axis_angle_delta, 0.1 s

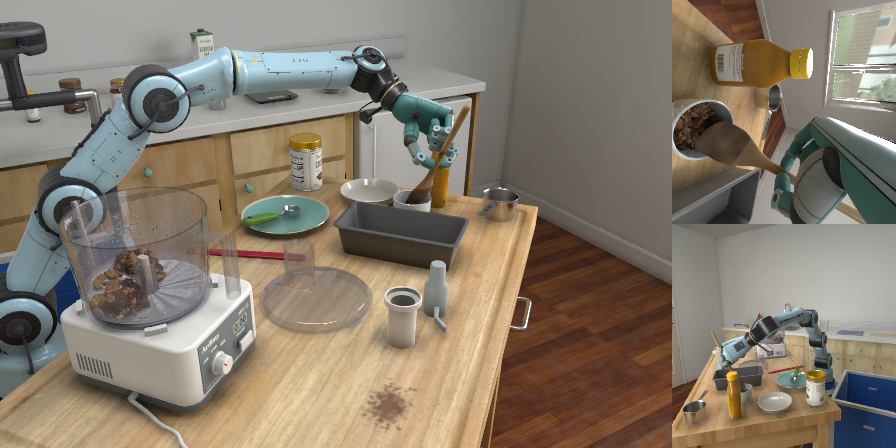R 470 811 153, 75 -24 -62, 20 97 -13, 0, tips 22 43 128, 23 66 129, 8 53 75, -12 52 67, -26 50 61. Camera 1378 110 592, -80 41 -45, 46 89 -1

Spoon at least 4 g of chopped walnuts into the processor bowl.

position: -0.5 0.0 -2.8; rotation: -0.19 0.96 -0.20 2.6; thumb: 0.3 1.8 -0.9; index: 0.3 -1.9 -1.4; middle: 0.0 0.0 0.1; ring: 0.0 0.0 0.0; little: 0.0 0.0 0.0
